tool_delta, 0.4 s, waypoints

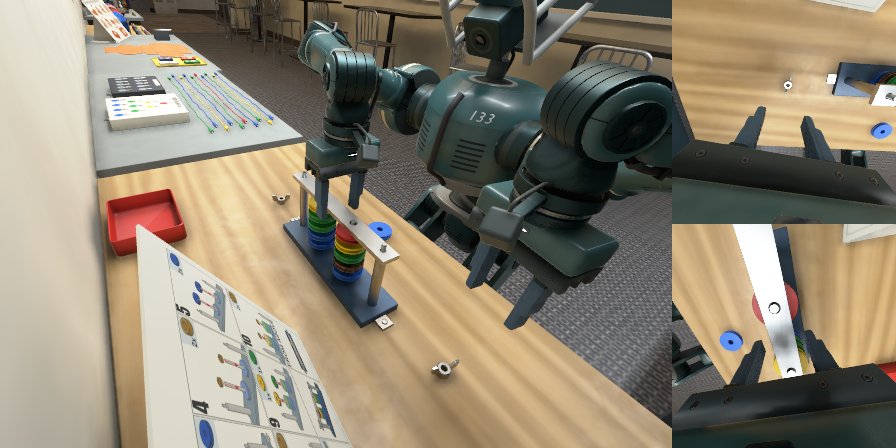R 25 303 456, -1 100 0, -84 0 -54, 56. L 201 269 236, 0 100 0, -39 0 92, 50. Base. Camera 445, 4 60 80, 100 -7 0

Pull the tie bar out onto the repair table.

R500500500500501500445 L500500499500500501526 B500500500
